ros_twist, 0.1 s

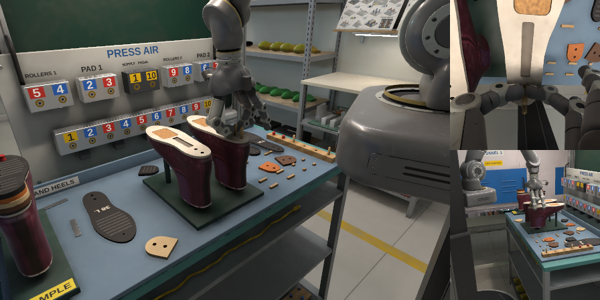R 448 -68 203, -3 -6 -100, -33 -94 7, 1, tips 0 -13 157, 30 94 176, 0 11 159, -30 95 176. Base. Camera 108 547 479, 47 -78 -42, -86 -51 -2

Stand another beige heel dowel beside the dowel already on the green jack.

twist: {linear: {x: 0.000, y: 0.000, z: 0.000}, angular: {x: 0.00, y: 0.00, z: 0.00}}
gripper: {position: 0.000}
thumb: {thumb_x: 0.000, thumb_y: -0.080, thumb_z: 0.050}
index: {index_x: 0.000, index_y: 0.000, index_z: 0.000}
middle: {middle_x: 0.000, middle_y: 0.120, middle_z: 0.080}
ring: {ring_x: 0.000, ring_y: 0.000, ring_z: 0.000}
cmd_vel: {linear: {x: 0.000, y: 0.000}, angular: {z: 0.00}}
